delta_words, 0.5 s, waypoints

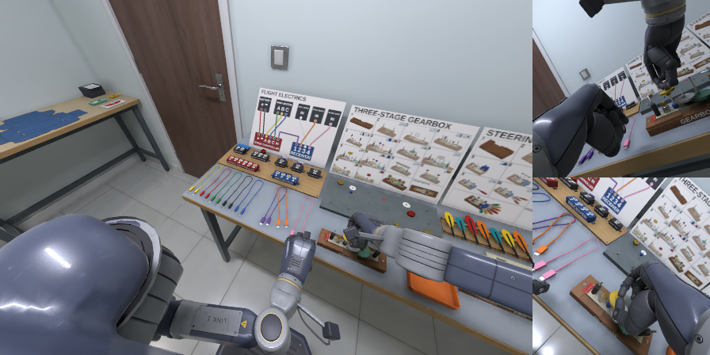R 252 504 255, -11 99 8, 20 -5 98, 0, tips 18 36 107, 20 52 109, 7 45 63, -10 43 56, -22 42 51. L 130 503 234, 39 65 66, -19 75 -63, 0, tips 21 -44 80, 18 -48 125, 6 -43 74, -10 -40 66, -22 -38 60. Base. Camera 573, 0 70 71, 100 0 0

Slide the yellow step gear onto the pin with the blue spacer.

R right 1 down 17 open 1t500510495i501491494m500500500r501501500l501500500 L right 0 tipaway 0t501499501i499499501m500500501r500500500l500500501 B500500500
